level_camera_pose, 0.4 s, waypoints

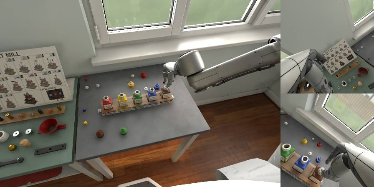R 137 515 490, 0 100 0, -22 0 97, 10, tips 15 31 135, 16 70 136, 7 45 78, -11 43 71. L -588 174 184, 0 100 0, 23 0 -97, 104, tips 9 10 133, 25 -112 135, 7 -113 135, -11 -113 131. Base. Head -13 51. Camera 656, 0 78 63, 100 0 0
R534629372500600500478500597010t500500500i500500500m500500500r500500500 L353544296500600500523500403104t500500500i500500500m500500500r500500500 B500500500 E500500

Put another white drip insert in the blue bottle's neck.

R518637383500600500478500597012i499500500m500501502
